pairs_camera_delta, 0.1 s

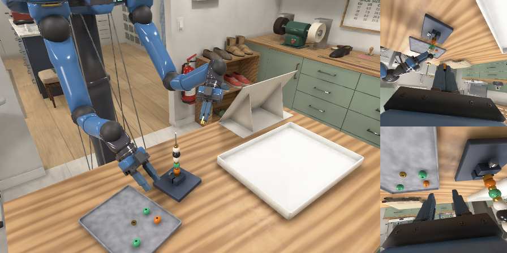R -135 195 887, 60 80 9, 49 -45 74, 42. L 54 -33 991, -26 93 -24, 94 18 -30, 5. Base. Camera 730, 0 -85 -52

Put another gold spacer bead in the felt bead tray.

R: position x=+12 y=-45 z=+16 rotation rx=+0.2 ry=-0.1 rz=-0.1 | L: position x=+0 y=+0 z=+0 grip=-5 | base forward=+0 left=+0 turn_left=+0.0
